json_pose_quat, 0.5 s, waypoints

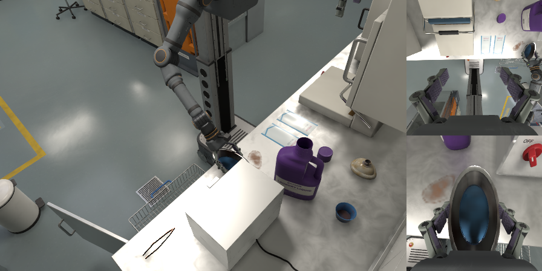R 493 -511 909, 66 4 -75, 7 -100 0, 93. L 608 -19 1403, -1 0 -100, 0 -100 0, 106. Camera 1003 -1028 1926, -53 40 -75, 70 71 -11
{"right": {"position": [0.493, -0.511, 0.909], "rotation": [0.012, -0.934, -0.031, -0.356], "gripper": 0.093}, "left": {"position": [0.608, -0.019, 1.403], "rotation": [0.002, -1.000, 0.000, 0.003], "gripper": 0.106}}

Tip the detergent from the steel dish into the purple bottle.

{"right": {"position": [0.494, -0.511, 0.916], "rotation": [0.014, -0.934, -0.030, -0.355], "gripper": 0.084}}
